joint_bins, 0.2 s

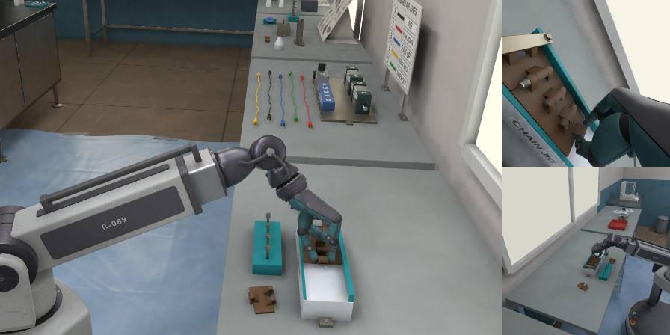R joints 45 108 35 -29 -74 7, 399 -478 949, -33 -21 -92, 50 -86 2, 1, tips 14 36 121, 15 70 123, 7 33 73, -8 29 65, -18 30 58. Torso joints 479. Base. Camera -465 -793 1583, 78 44 -44, 50 -86 4

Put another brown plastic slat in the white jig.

128 135 136 136 120 111 12 128 127 128 128 128 128 128 128 129 128 128 129 128 128 128 128 128 128 128
